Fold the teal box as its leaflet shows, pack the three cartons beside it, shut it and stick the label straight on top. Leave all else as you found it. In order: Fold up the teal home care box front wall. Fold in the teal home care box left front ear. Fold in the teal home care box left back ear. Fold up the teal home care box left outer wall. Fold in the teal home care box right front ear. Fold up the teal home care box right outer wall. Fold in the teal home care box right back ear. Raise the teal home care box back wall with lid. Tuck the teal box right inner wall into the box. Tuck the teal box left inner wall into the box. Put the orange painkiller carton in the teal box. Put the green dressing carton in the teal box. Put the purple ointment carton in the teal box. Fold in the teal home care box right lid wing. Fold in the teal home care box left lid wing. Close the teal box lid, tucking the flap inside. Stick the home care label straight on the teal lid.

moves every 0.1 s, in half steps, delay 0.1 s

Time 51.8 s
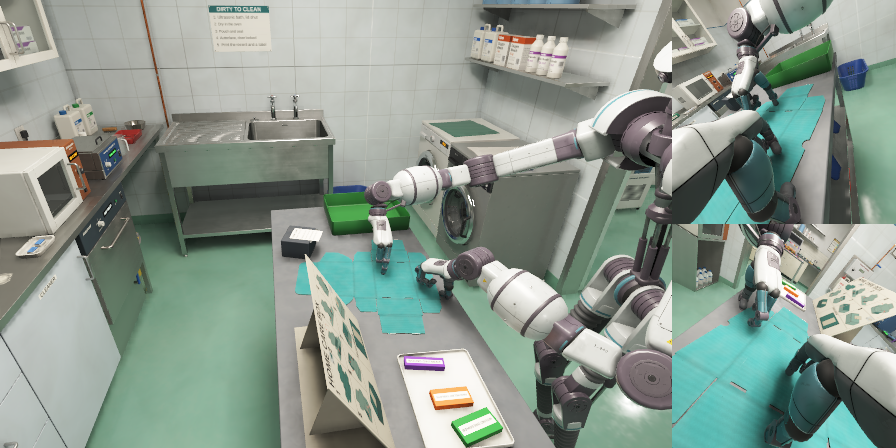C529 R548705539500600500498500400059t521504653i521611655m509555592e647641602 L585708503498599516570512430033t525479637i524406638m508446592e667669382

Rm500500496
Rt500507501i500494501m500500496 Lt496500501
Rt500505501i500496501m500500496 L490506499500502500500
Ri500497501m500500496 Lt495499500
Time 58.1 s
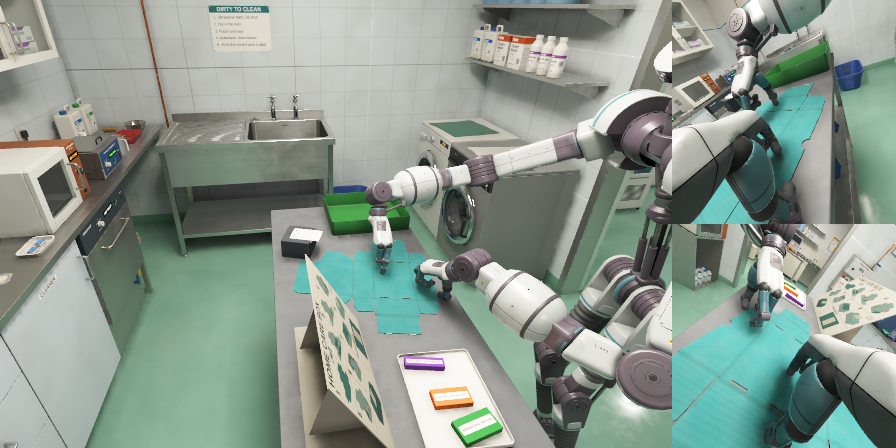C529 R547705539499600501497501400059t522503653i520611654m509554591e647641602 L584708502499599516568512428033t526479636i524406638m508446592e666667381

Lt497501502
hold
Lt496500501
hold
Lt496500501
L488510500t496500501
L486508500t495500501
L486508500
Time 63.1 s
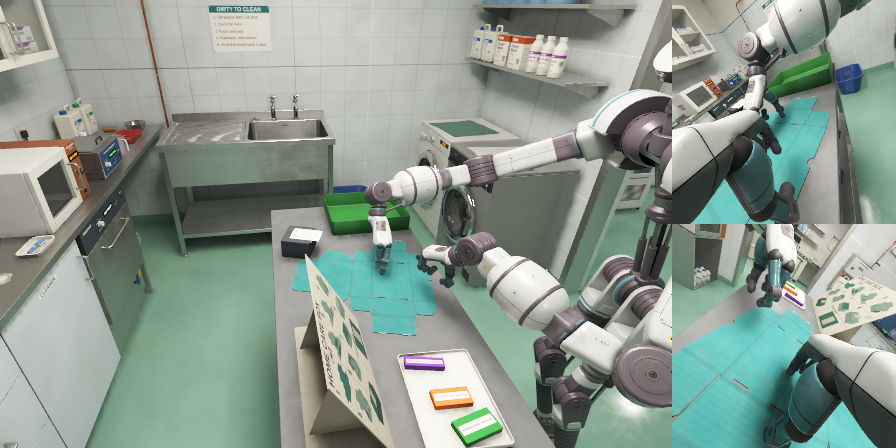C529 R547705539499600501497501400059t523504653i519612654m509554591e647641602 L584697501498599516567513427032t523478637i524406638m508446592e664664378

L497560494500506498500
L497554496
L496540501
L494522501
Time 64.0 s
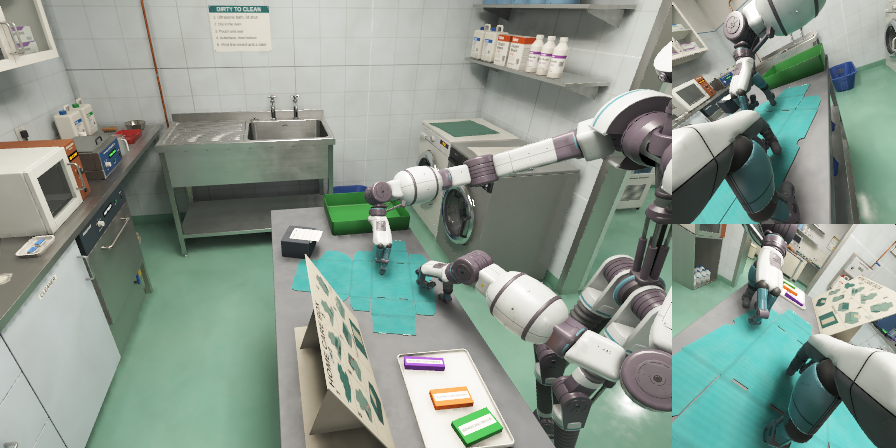C529 R547705538499600501497501400059t523504653i519612654m509554591e647641602 L585708500499599516565512425032t524478636i524406638m508446592e666665378

L482508503
L478508503t500501501
L478510503
L484510502
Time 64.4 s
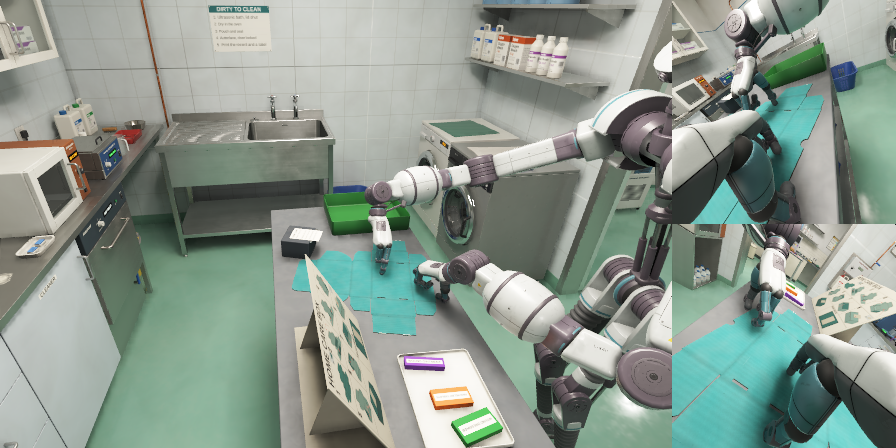C529 R547705539499600501496501400059t523504653i519612654m509554591e647641602 L582708500500599516565512425032t525479636i524406638m508446592e664665379

L490510501t498501501
hold
Lt497500501
Lt496500501
hold
R503542506 Lt495499501
L490510501
L486510500t495499501
L486510500
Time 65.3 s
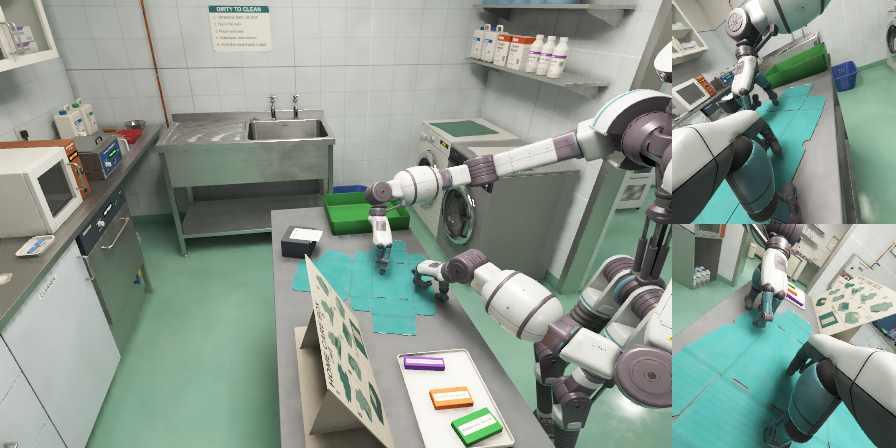C529 R547705539499600501496501400059t523504653i519612654m509554591e647641602 L581708500500599516565512425034t525480637i524406638m508446592e664665380

Lt494498500
Lt493497500
hold
Lt493496499
Lt492496499
L488510500
L486502500t492495499
L484492500t492495499
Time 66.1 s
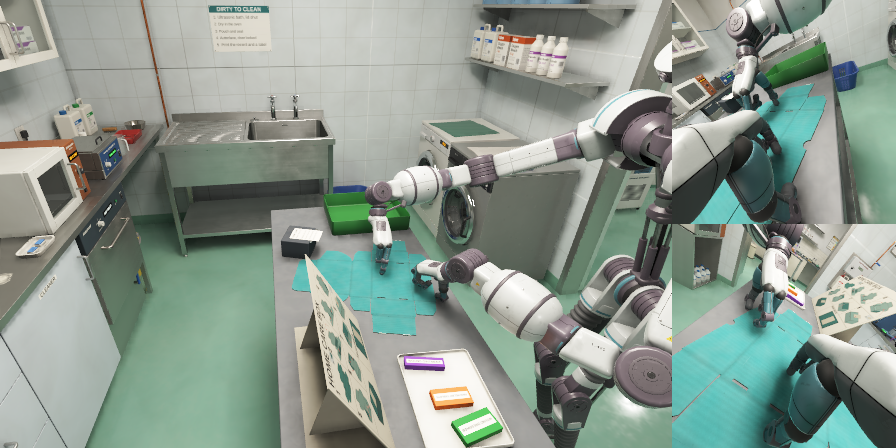C529 R547705539499600501496501400059t523504653i519612654m509554591e647641602 L581707500500599516565512425034t525480638i524406638m508446592e664665380

L480482501t491495498
L474474500t491494497
L468470501t491492496
L460466502t490491496
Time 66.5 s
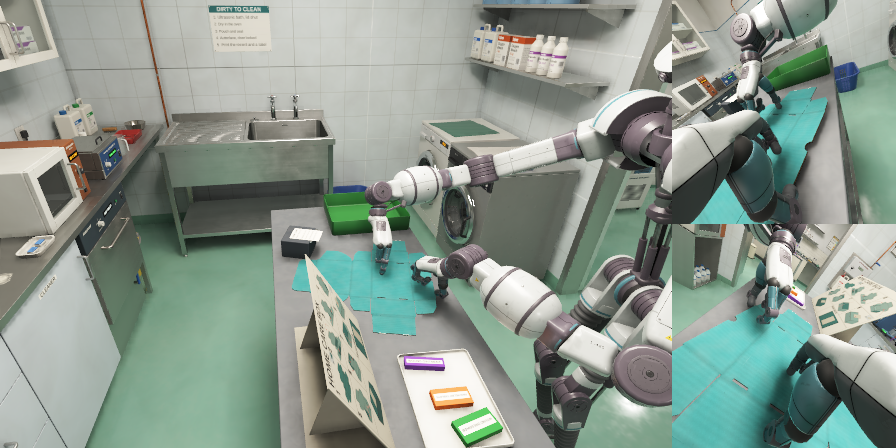C529 R547705539499600501496501400059t522504653i519613654m509554591e647641602 L580702500500599516566512426036t527482639i524406638m508446592e662664380

L452468503t489490495
L448476505
L447486508t489490495
L443498508t488489495
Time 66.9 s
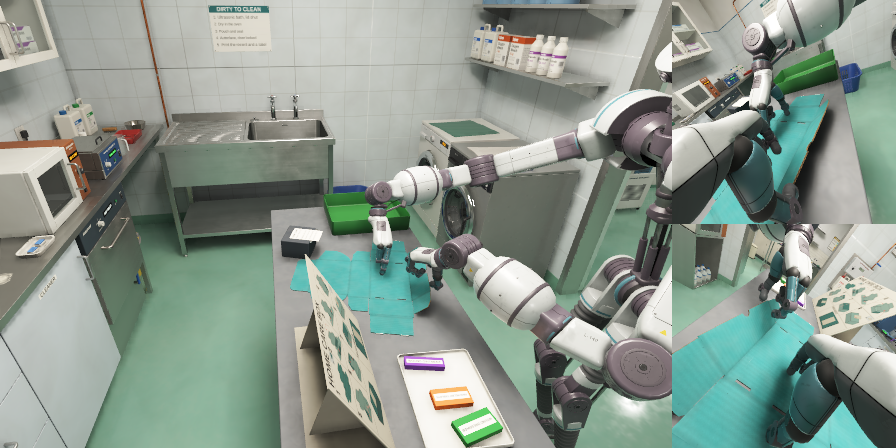C529 R547705538498600501497501400059t519504653i519613654m509554591e647641602 L573693500500599516566512426034t526480636i524406638m508446592e656660382

L441516509
L443534510e480498517
L445542510t495499501
L445544510t499504505
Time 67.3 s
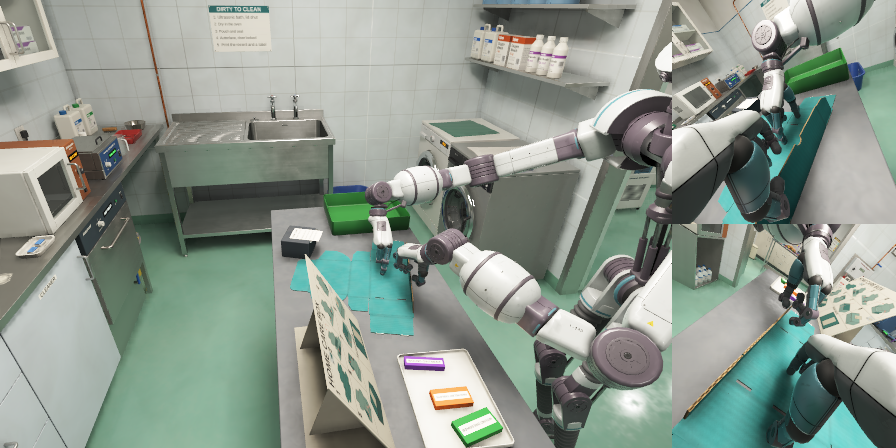C529 R547705538499600501498501400059t519504653i520613654m509554591e647641602 L562695502500599515565511425024t515470631i524406638m508446592e650658387

L445528508t500504503
L450518505t503505504
L470514502t504505504
L486508500t504505504
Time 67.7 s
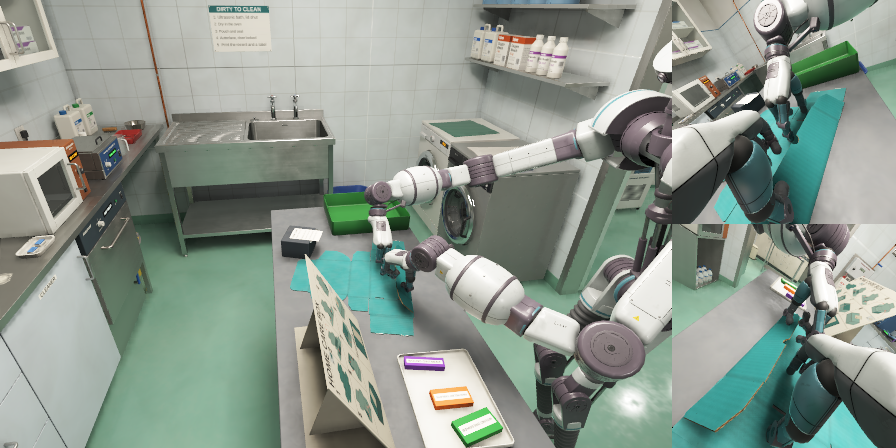C529 R547705538499600501498501400059t519505653i520613654m509554591e647641602 L554699503500599516565512425030t519476635i524406638m508446592e647658391

L492510501t503504503
hold
L496508501t501504503i499499502
L503490493t499504504i499498504
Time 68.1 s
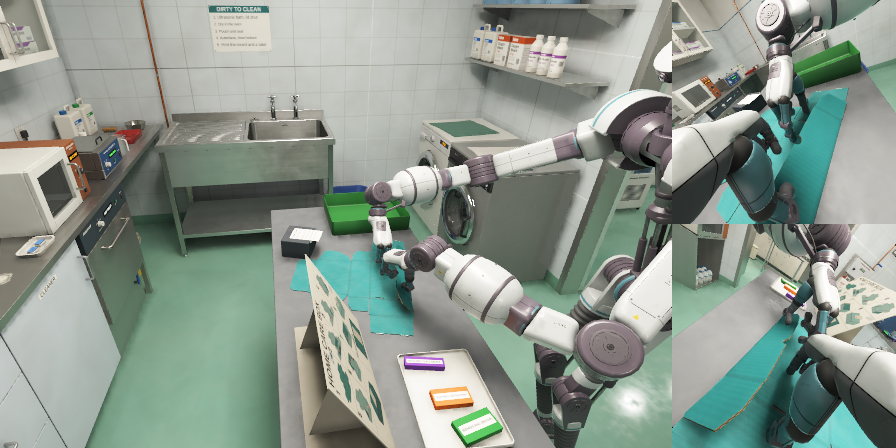C529 R547705538499600501498501400059t519505653i520613654m509554591e647641602 L554698502499599516565512425033t523479637i524406638m508446592e647658391

L514470484t497503504i499499503
L523456466t499504505i499497505
L531452449t500500502i500499502
L540460426500506500500t499503505i499496507
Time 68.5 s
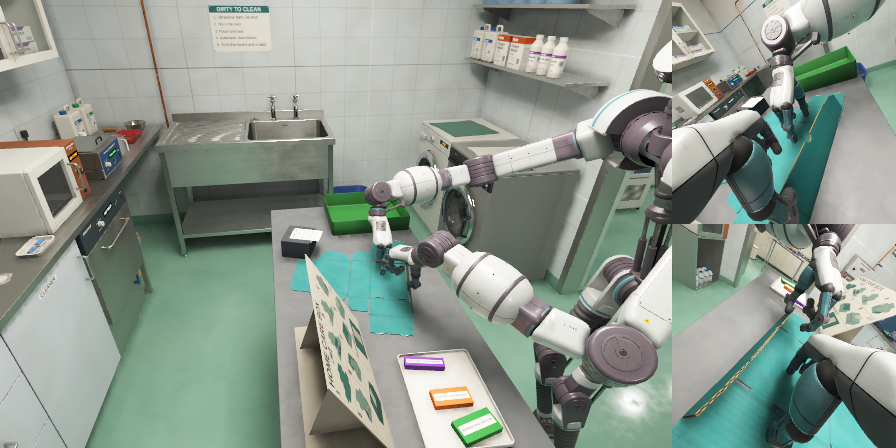C529 R547705538499600501498501400059t520505653i520613654m509554591e647641602 L559689495499599516565513425040t523485643i523402644m508446592e650655382

L547474408500514500500t498498501i500499502
L559490405500534502500t498502505i499496507
L566502410499556506500t500500502i500499501
L565514418499568508500t500502506i499496507
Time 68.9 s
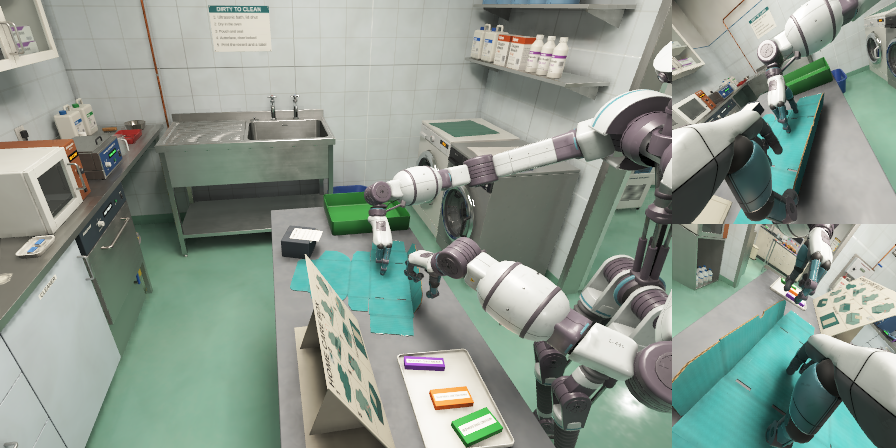C529 R547705538499600501498501400059t520505653i520613654m509554591e647641602 L572685475498599516544515412043t521485648i522398650m508446592e660647363

L559526431499570508500t500503505i500497504
L536552454501554504500t497503504
L509574478500534500500t498502502
L475572497500524498500t502501501
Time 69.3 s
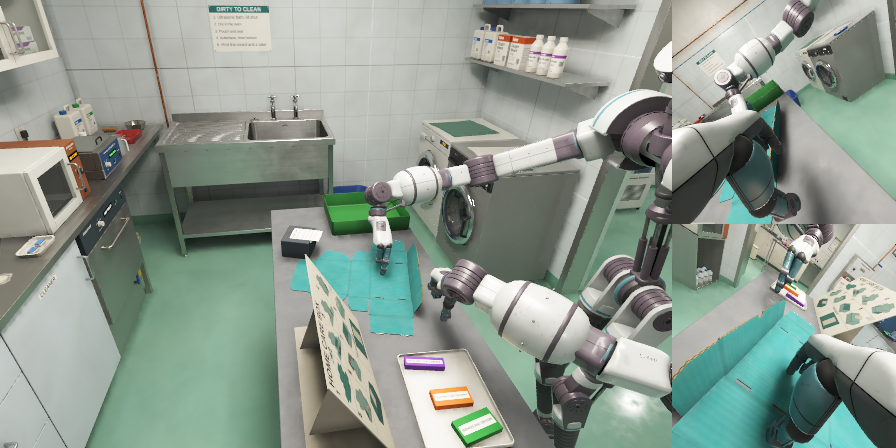C529 R547705538499600501498501400059t519505653i520613654m509554591e647641602 L581693465498599516508517402048t520488652i522395654m508446592e665644358

L444550504500520498500
L426528509502516498500t502501500
L425512513500510498500
L430500522
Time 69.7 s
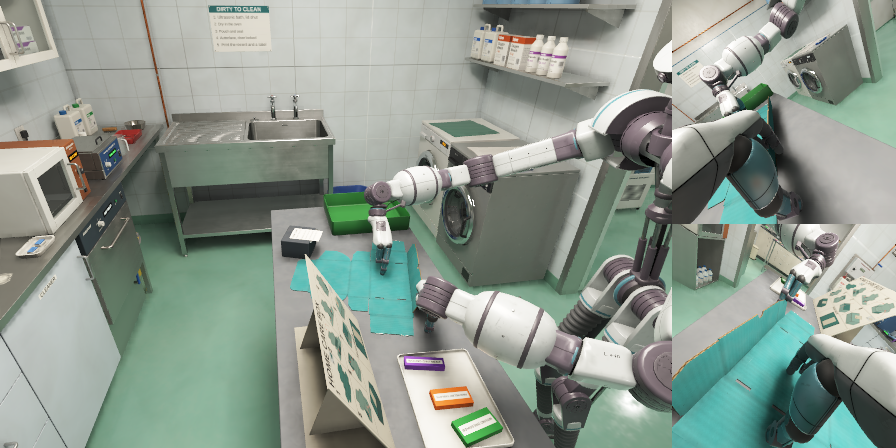C529 R547705538499600501498501400059t520505653i520613654m509554591e647641602 L570701465501598518495518402048t522489653i522395654m508446592e658649368

L438492535498502500500
L453490551
L471490563i499498500
L498498567i499497500e482502527
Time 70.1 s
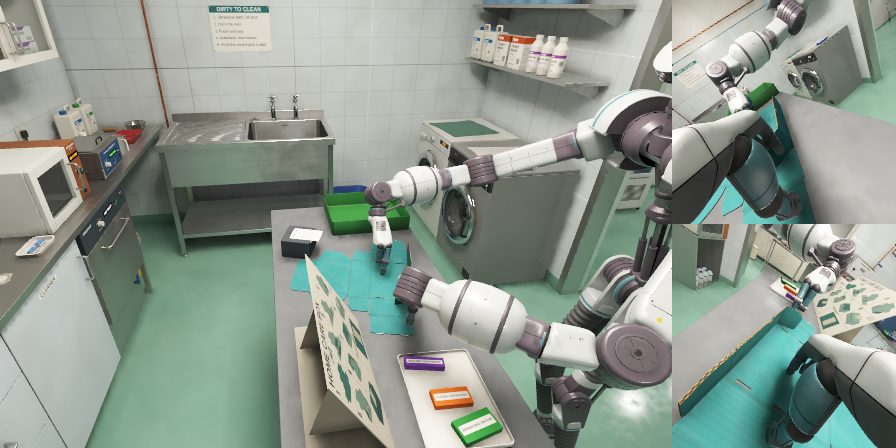C529 R547705538499600501498501400059t520505653i520613654m509554591e647641602 L559699474501598518493518402048t522490653i522397654m508446592e647649379

L519504564500498500500i499496500e496506513
L530512554i499496500
L525518537t500498500i499499500
L494510511
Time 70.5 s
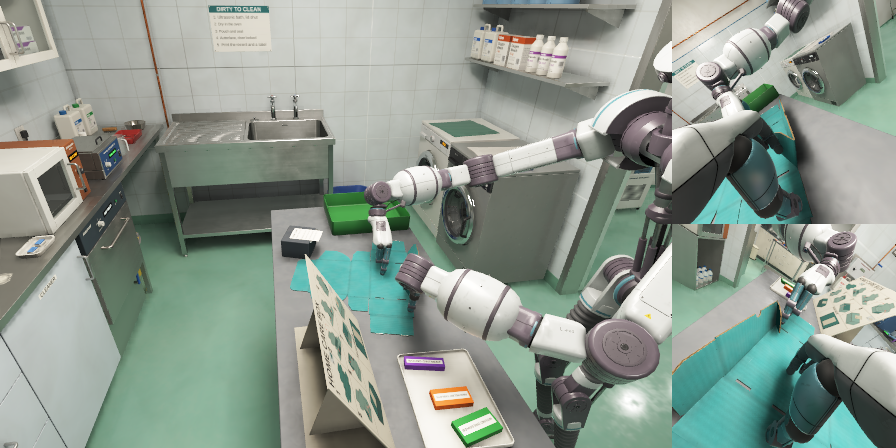C529 R547705538499600501498501400059t520505653i520613654m509554591e647641602 L564699486501598517493517402049t522490653i521394655m508446592e645651384

L462498489t500498499i500501500
L442486476t500497498i501501500
L435474471t500494500i501506500m500500499
L441456468t500487500i502513500m500500496
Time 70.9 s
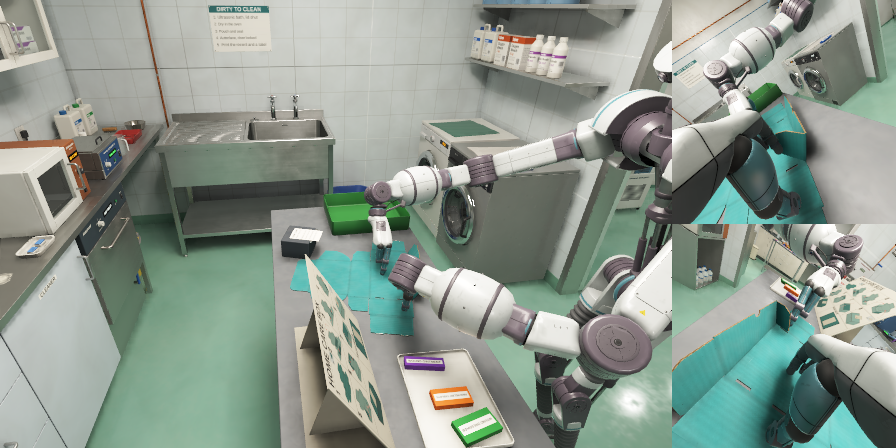C529 R547705538499600501498501400059t520505653i520613654m509554591e647641602 L554696482501598518493518402044t522485652i521396654m508446592e641649387

L445444472498498500500t501486499i502515499
L432456488497494505500t501481497i502519498m500500496
L410476507495490509500t500509497i499493495m500500504e455468537
L394502523495488511500t499511493i499490492e452472557
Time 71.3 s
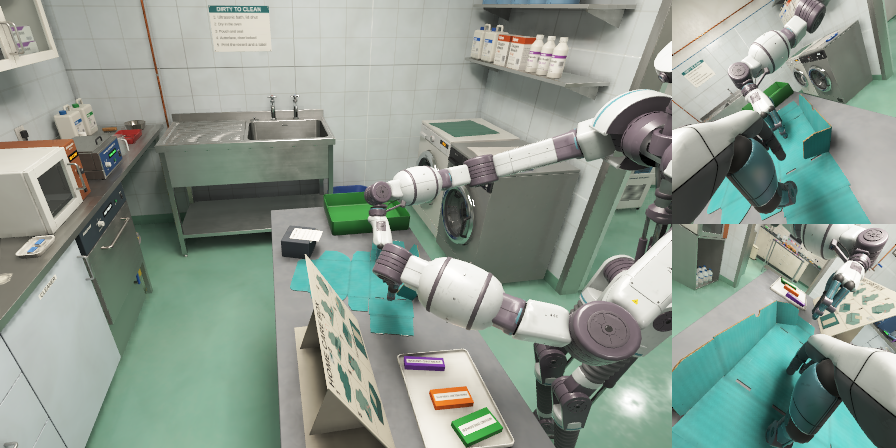C529 R547705538499600501498501400059t519504653i520613654m509554591e647641602 L540686479497599517497516401019t523470650i523414653m508446589e633642392

L391524530496488513500i499488492e454482571
L415558524495492509500t500505496i501498492m500500501
L441584511497494507500t502498493i502503492
L466586503t501496496i500501500
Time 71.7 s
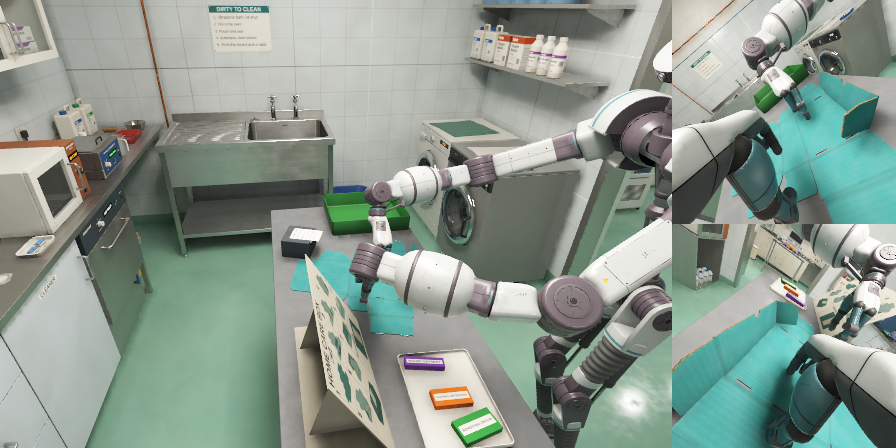C529 R547705538499600501498501400059t520505653i520613654m509554591e647641602 L522695483491599514502514401037t522482644i523404642m508446593e625640407

L482574501t501492496i500505501m500500497
L490562501t500498496i500500498m501500500
L494550503t501498499i501503497m500500499
L495530511t500496499i501505497m500500497
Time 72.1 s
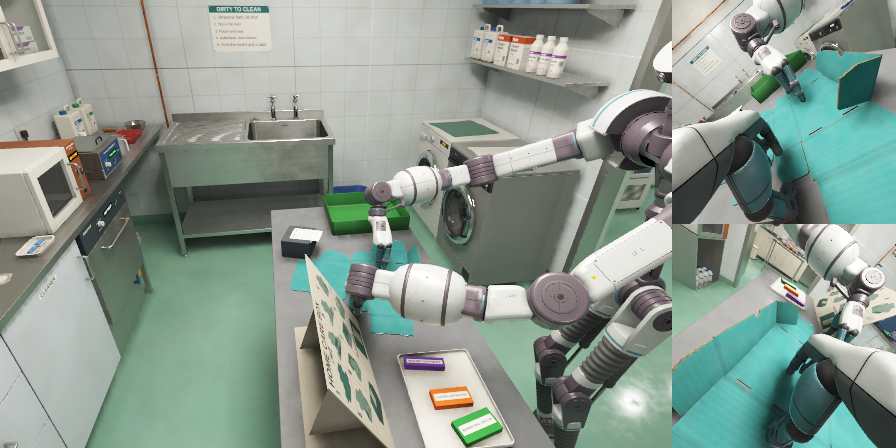C529 R547705538499600501498501400059t520505653i520613654m509554591e647641602 L520707483490598514502515401029t523476639i524407641m509446592e625642412

L496514513t500494499i501507498
L499514518t500496499i500505498m500500496
L499512518t501506499i500494499m500500504
L498510516t501506499i499493500
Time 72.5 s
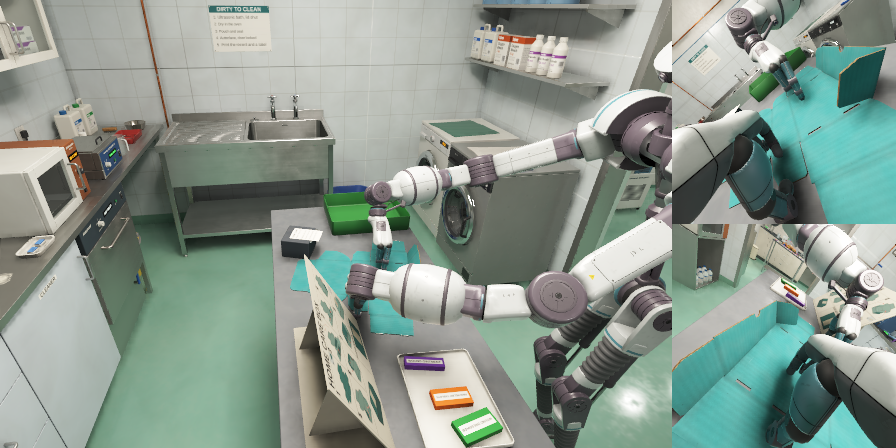C529 R547705538499600501498501400059t519504653i520613654m509554591e647641602 L520708484489598513503514401025t523475637i525413638m508446588e625643414

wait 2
L497510507
Lt501500501
Lt502500501
L497510507t503499501
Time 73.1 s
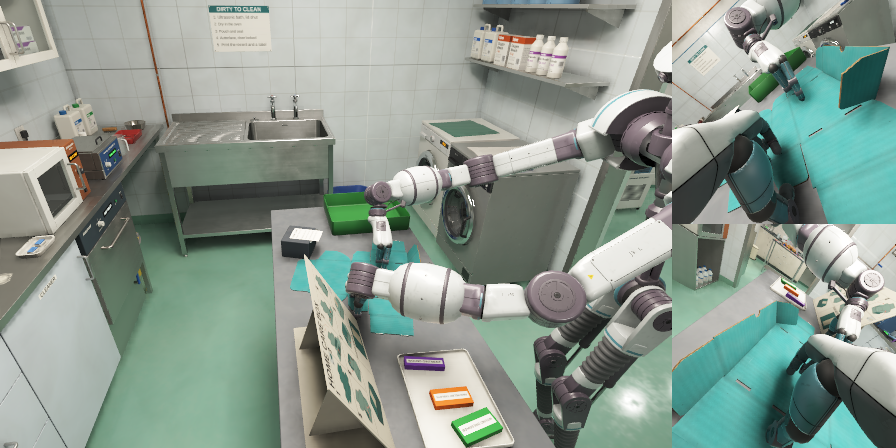C529 R547705538499600501498501400059t519504653i520613654m509554591e647641602 L520708486489598513502514401034t522480636i524406638m508446593e625643415

L497510508
L497512510
hold
Lt503498500
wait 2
L500502512
L500490514t503498500
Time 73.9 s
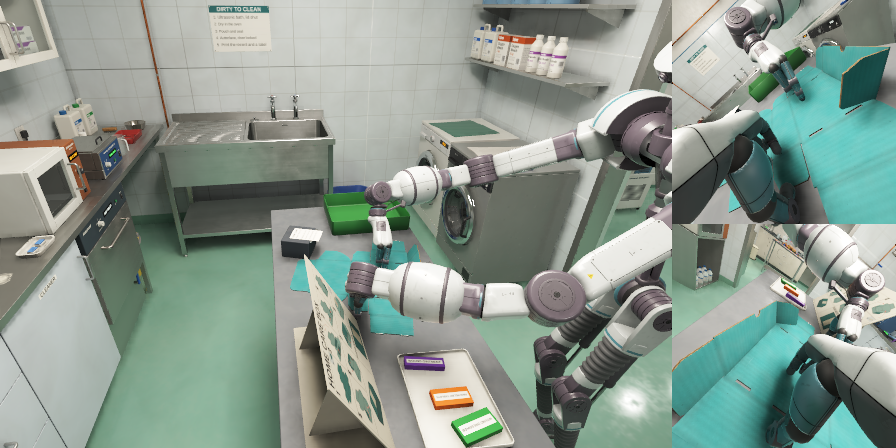C529 R547705538499600501498501400059t519504653i520613654m509554591e647641602 L520707486489599513502513401034t523480637i524406638m508446593e625643415

L498480516
L499474520t503496499e497488490
L500470526e495486493
L501468534t502494497
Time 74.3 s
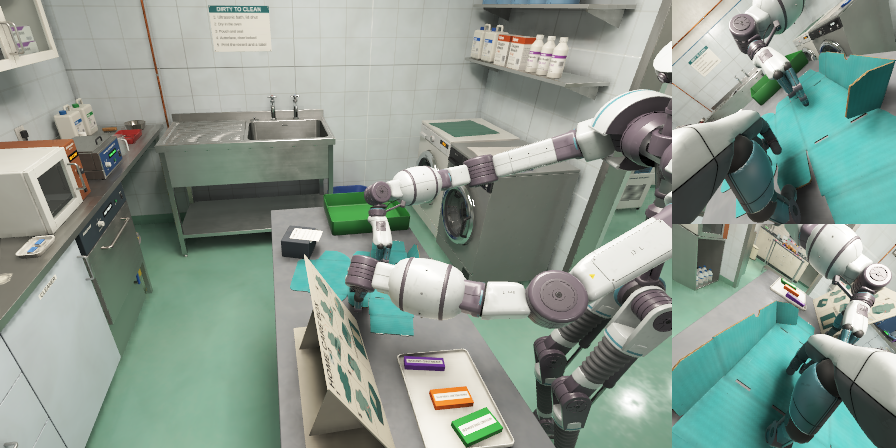C529 R547705538499600501498501400059t520504653i520613654m509554591e647641602 L520701487489598513502514401035t524482639i524406638m508446593e624641412

L502476542t502493497
L503486550t502493497
L504506556
L504528558t501496499
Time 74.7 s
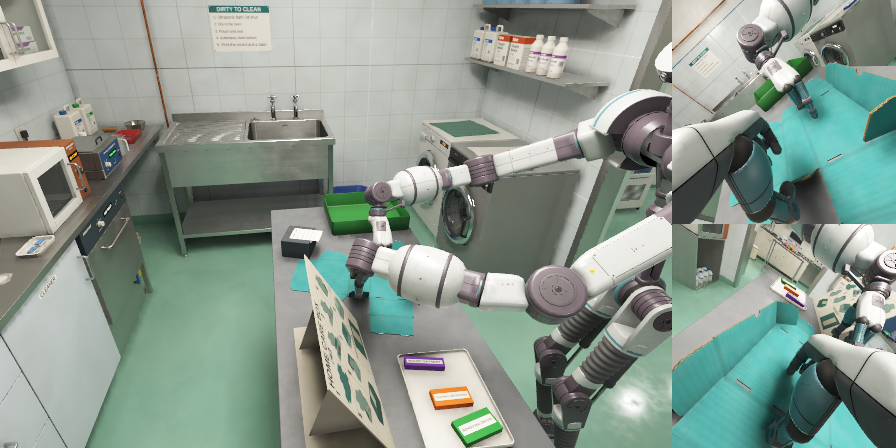C529 R547705538499600501498501400059t519504653i520613654m509554591e647641602 L521693495489598513502513401029t524475634i524406638m508446593e623638415

L504544556
L502552558t502502504
L502550554t502509506
L498524557t501506504
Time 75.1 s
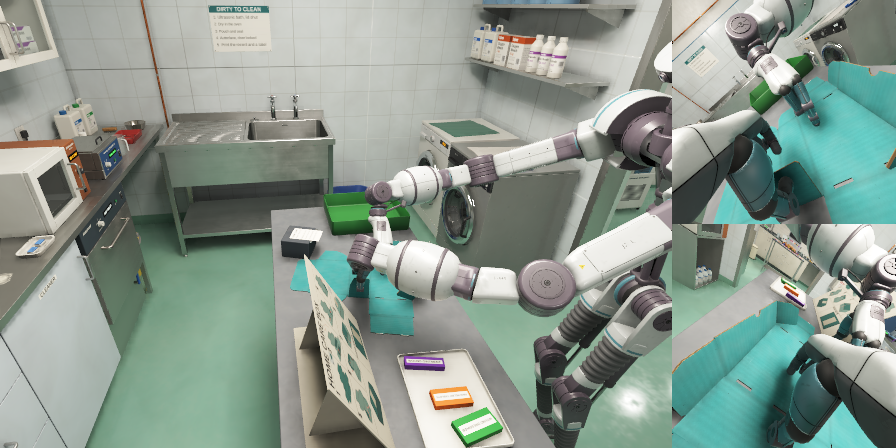C529 R547705538499600501498501400059t519505653i520613654m509554591e647641603 L523701507490599513502513401028t526474635i524406638m508446593e622642423

L498522545t499505503
L500534528500500500500t499504502
L496512501t499502501
L493482479t498501501
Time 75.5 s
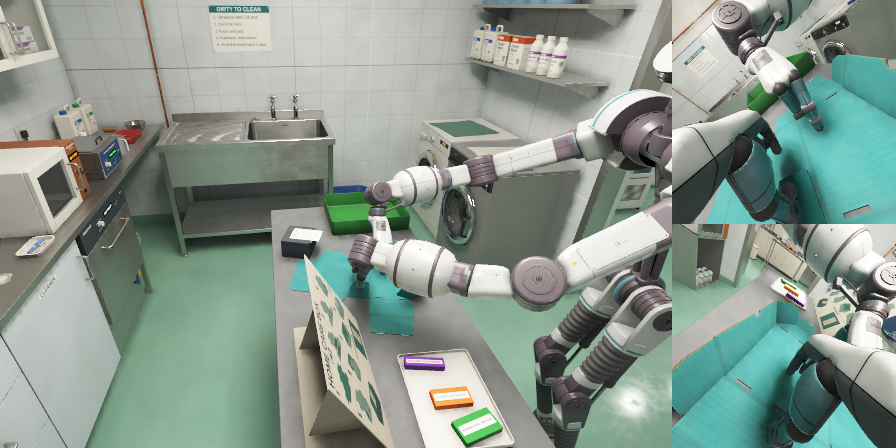C529 R547705538499600501498501400059t520505653i520614654m509554591e647641602 L523703513489599513502514401033t525479638i524406638m508446593e622643427

L491458463t498501500e498484456
L494452456e497482450
L499452450t500499499e502486447
L505460449e509490448
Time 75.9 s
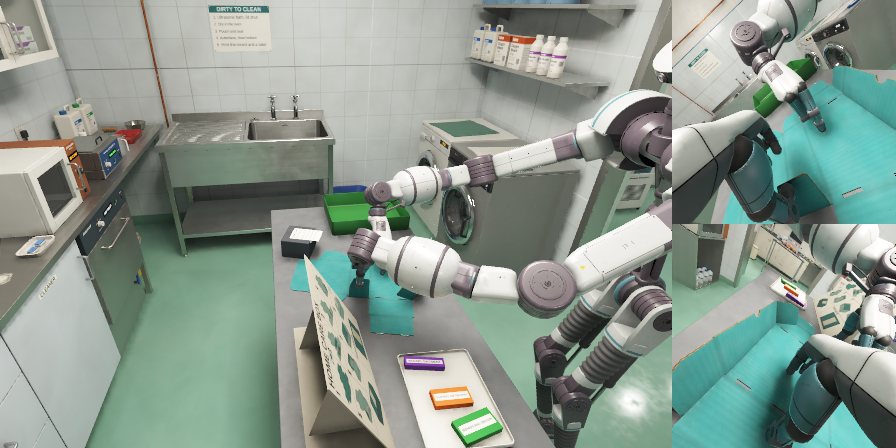C529 R547705538499600501498501400059t520505653i520613654m509554591e647641602 L523692503489598513502514401034t523480638i524406638m508446593e622639416

L507470450
L511480452500498498500t500499499
L523490438499494496500
L535494418501490496500
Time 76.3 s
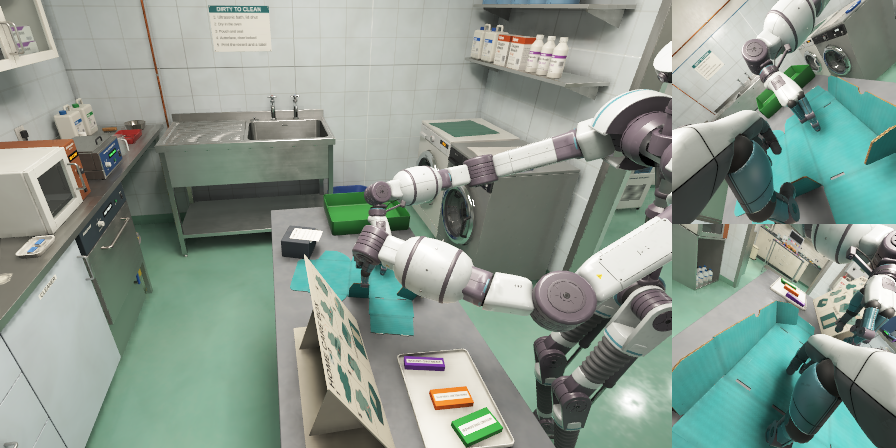C529 R547705538499600501498501400059t520505653i520613654m509554591e647641602 L527685491489599513505513401032t523478637i524406638m508446593e626639403

L545504403501486496500
L548516396501484494500e566512394
L546534398501484494500e565512406
L538550410501486494500e564516424
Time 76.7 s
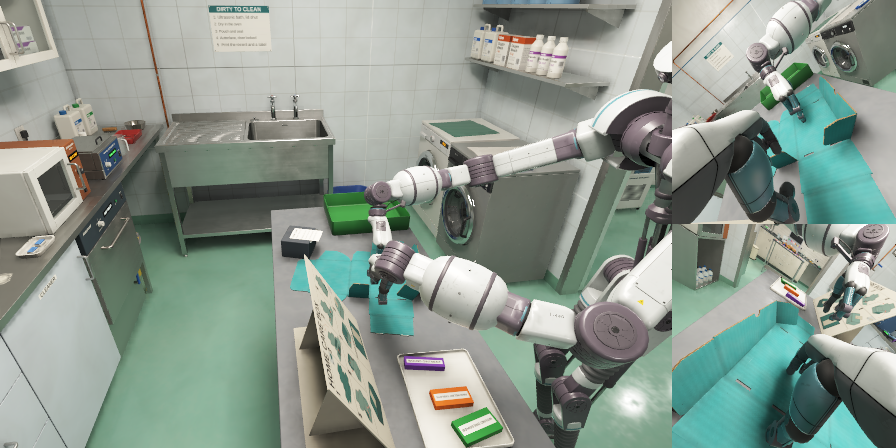C529 R547705538499600501498501400059t520505653i520613654m509554591e647641602 L538687469489599512517514402032t523478636i524406638m508446593e640642381

L523570432501492496500e548520457
L508578454e530522484
L499572478e514520502
L497560492
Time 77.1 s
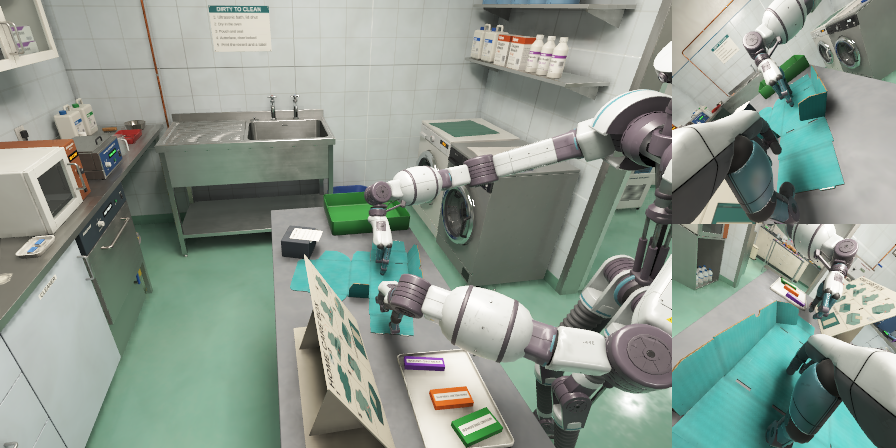C529 R547705538499600501498501400059t520504653i520613654m509554591e647641602 L542701457490599513520515403032t523478637i524406638m508446593e648647375

L496548501
L497544505
L495530509
L496512515
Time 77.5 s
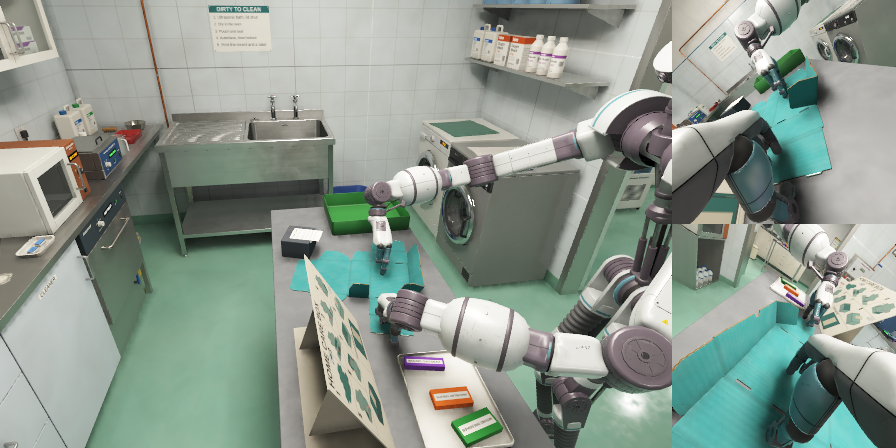C529 R547705538499600501498501400059t520505653i520613654m509554591e647641602 L542708457490599513520515403032t523478636i524406638m508446593e648649377

L499510518
L499510518t501501501
L498510514
hold
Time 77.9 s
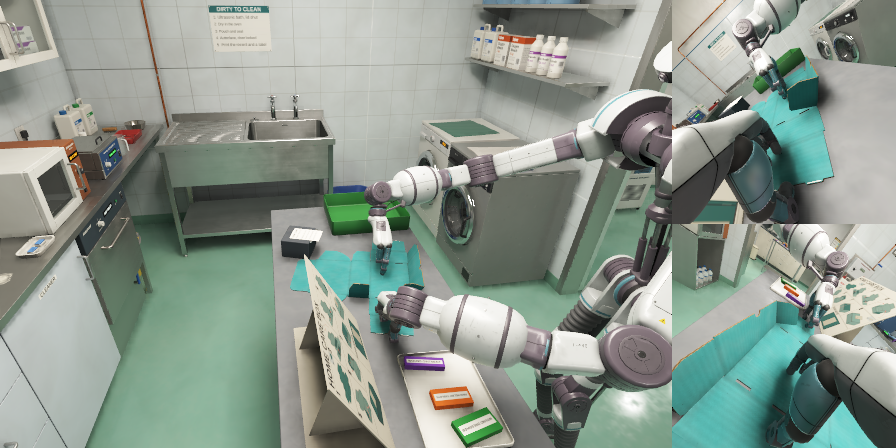C529 R547705538499600501498501400059t520505653i520613654m509554591e647641602 L542708460490599512520514403032t523478636i524406638m508446593e648649378

hold
L495510509t502500501
L495510511
Lt502500501
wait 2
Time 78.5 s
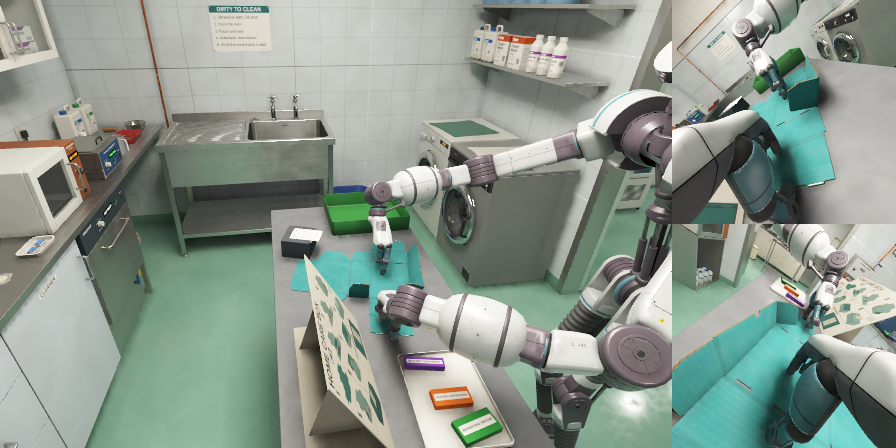C529 R547705538499600501498501400059t519504653i520613654m509554591e647641602 L542708460490599512520514403033t523479637i524406638m508446593e647649379

L497502510t502499500
L497492510
L497484510t503498500
L498478512t503497499
L498480514
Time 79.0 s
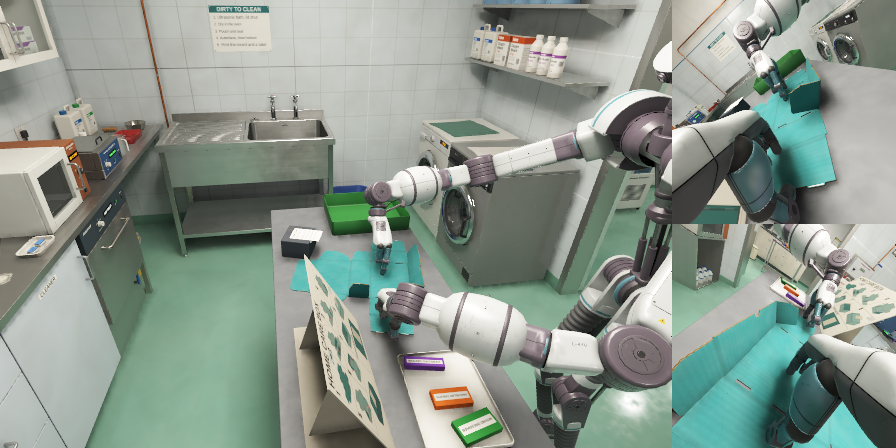C529 R547705538499600501498501400059t520504653i520613654m509554591e647641602 L542705461490599512520514403034t523480638i524406638m508446593e647649378

L498480516t503496498
L499482518
L499480518t503495498
L499478522
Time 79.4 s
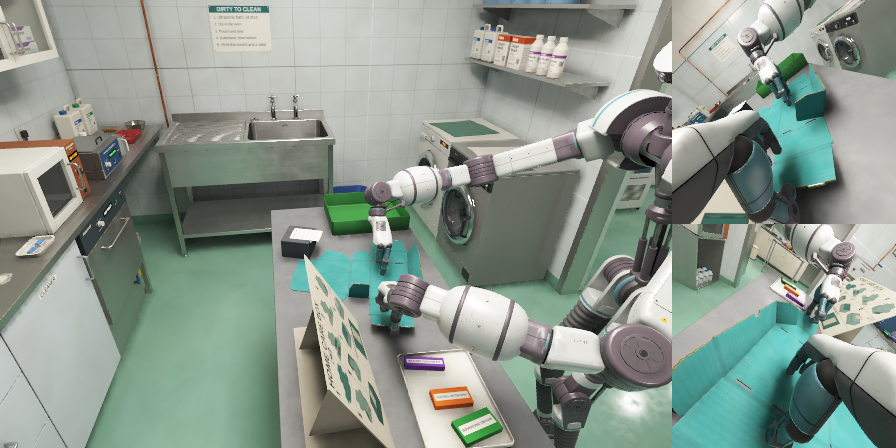C529 R547705538499600501498501400059t520504653i520613654m509554591e647641602 L542699463490599512520514403033t524480638i524406638m508446593e646647377

L499476522t502496498
L497474523e492488497
L497474523
L498470527
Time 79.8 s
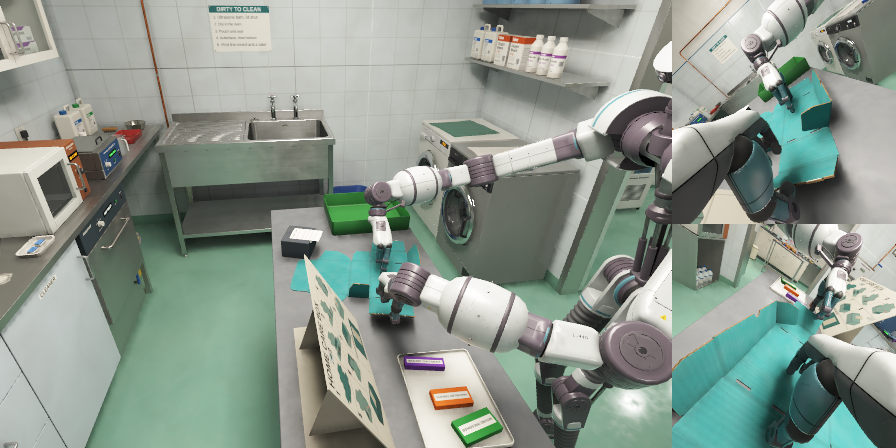C529 R547705538499600501498501400059t520504653i520613654m509554591e647641602 L542694466490599512520514403031t524477636i524406638m508446593e645645377

L498468531
L499464536t501499500
L500462542
L501464548t501500500
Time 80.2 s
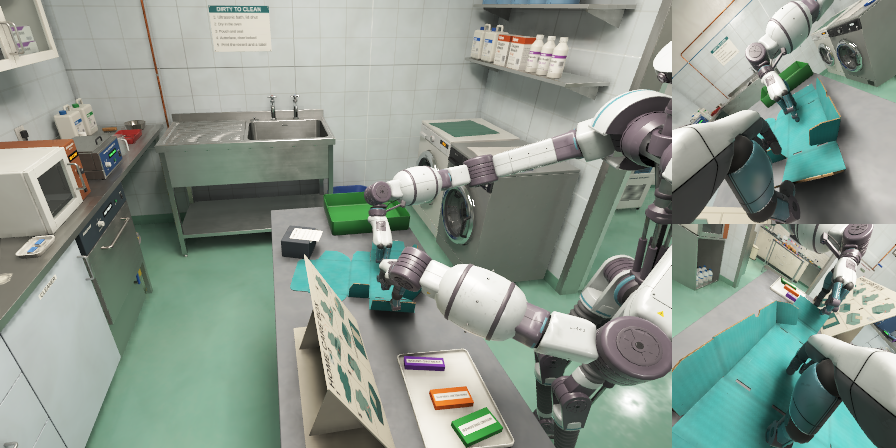C529 R547705538499600501498501400059t520504653i520613654m509554591e647641602 L543685472490599513520514403031t524477636i524406638m508446593e642643379

L501470552
L500478557
L501484561t500500501
L501496561
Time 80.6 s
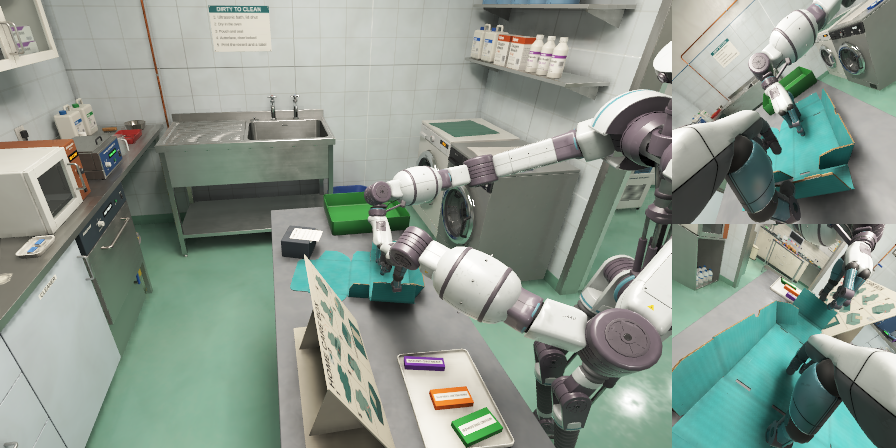C529 R547705538499600501498501400059t520504653i520613654m509554591e647641602 L544677484490599513520514403031t525477636i524406638m508446593e638642384

L501508564e482502531
L500514569
L500512571t500499500
L501516563
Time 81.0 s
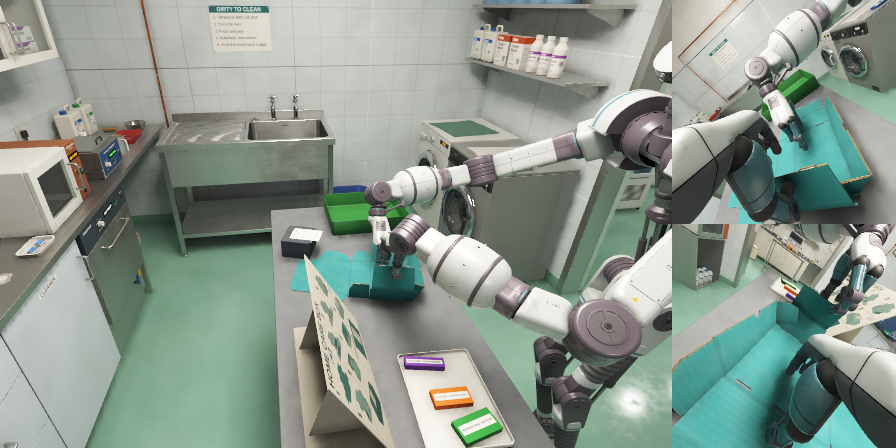C529 R547705538499600501498501400059t520504653i520613654m509554591e647641602 L546677498491599513520514403032t524478637i524406638m508446593e634643392

L501516548
L498514527t499500500
hold
hold
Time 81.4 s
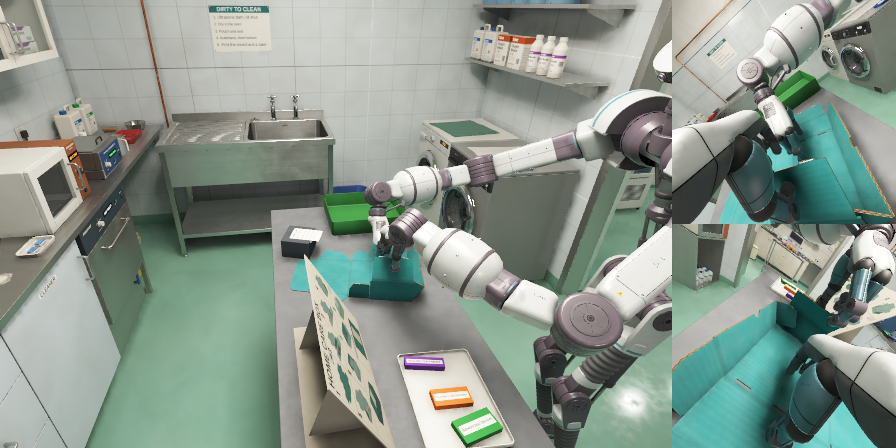C529 R547705538499600501498501400059t520505653i520613654m509554591e647641602 L547679506490599512520514403032t524478637i524406638m508446593e633644396

hold
hold
L494508503
hold
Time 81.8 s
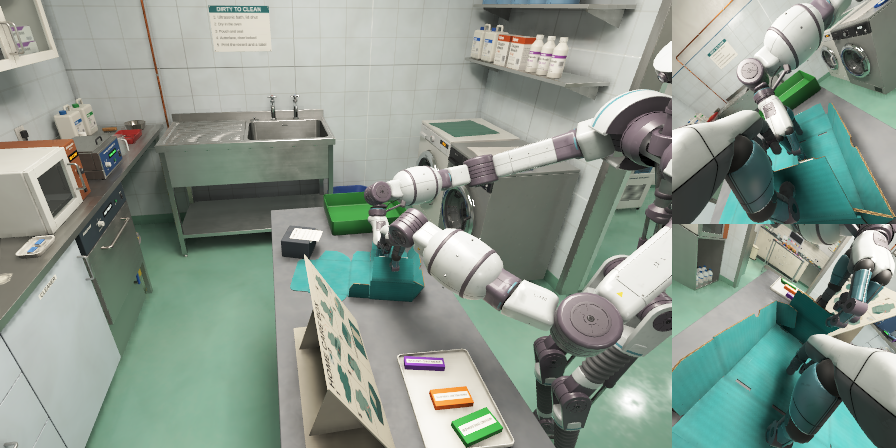C529 R547705538499600501498501400059t520504653i520613654m509554591e647641602 L547679506490599513520514403032t523478637i524406638m508446593e633644396

L494508503
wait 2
Lt501500500
L493504491t501501501i500499501
L489502469
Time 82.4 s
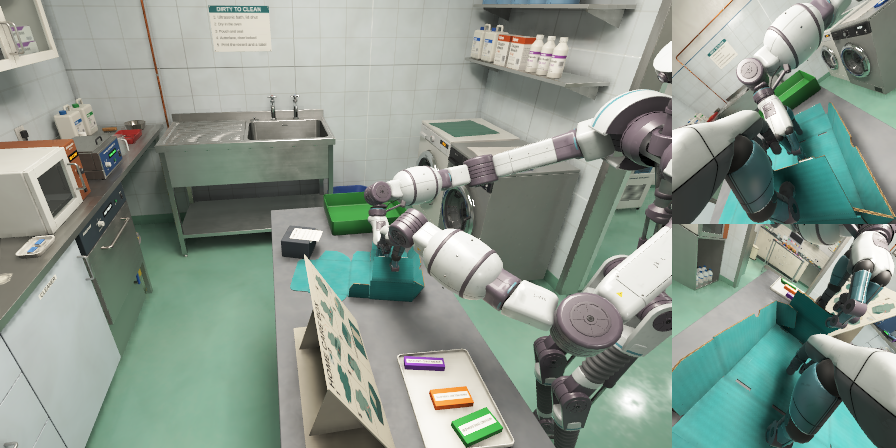C529 R547705538499600501498501400059t520504653i520613654m509554591e647641602 L547679506490599513520514403032t523478637i524406638m508446593e633644396

L489500449t499501502i500499502
L489504439t498501502
L487508435t497501502i500499501
L486514433t497501502
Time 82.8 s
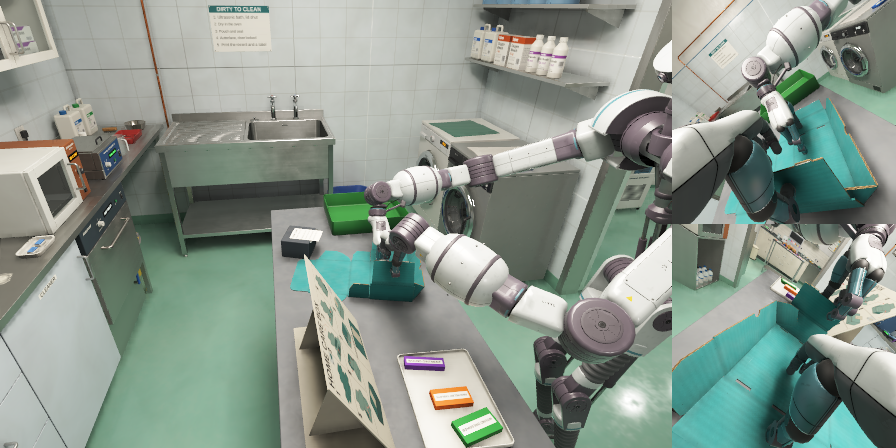C529 R547705538499600501498501400059t520504653i520613654m509554591e647641602 L545678494490599513520515403034t523480639i524405640m508446593e636643388

L487514435t500501502i499499502
L487506437e515488463
L491486453498502498500t502500501i499499502
L497462476495506497500
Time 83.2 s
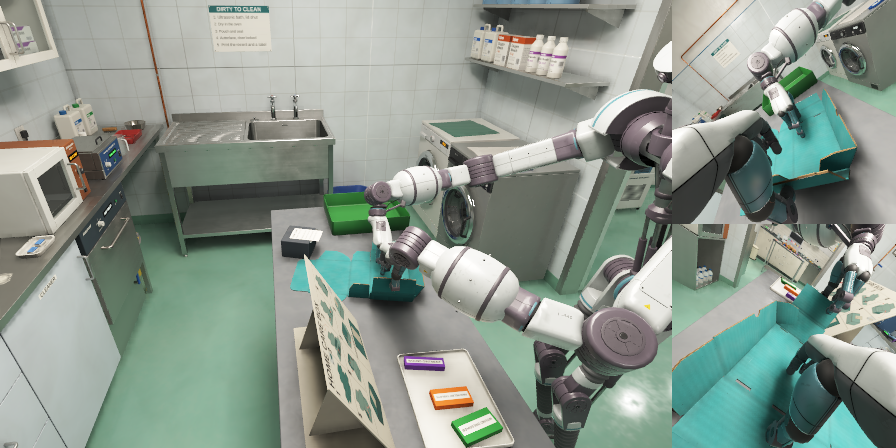C529 R547705538499600501498501400059t520504653i520613654m509554591e647641602 L544679481490599513520515403036t522481641i523403642m508446593e639642382

R503536506i501498501m500500501 L503456520491516495500t501500501i500499501
R503526508i501499501 L514472571485526492500t500500501
R503516508t502498501i501501501m500500502 L521492604480530491500t500501502i500499502
R503506506t502497500 L524502610480530491500
